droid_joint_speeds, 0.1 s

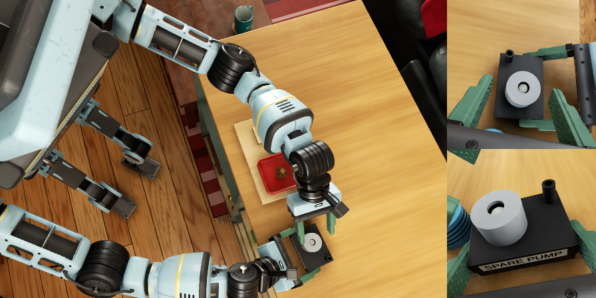R joints 87 0 -43 42 -106 41 -43, 753 36 20, 52 71 -49, 80 -60 -1, 100. L joints 95 14 -49 60 -118 65 -12, 744 74 99, 49 -48 -73, -69 -72 1, 64. Torso joints 406. Camera 564 -84 972, -12 25 -96, 87 49 2

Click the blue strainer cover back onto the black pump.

[-0.01, 0.00, 0.02, -0.03, 0.03, 0.00, -0.05, 0.23, -0.34, 0.46, 0.17, 0.75, -0.13, 0.14, 0.30, 0.42, 0.006]
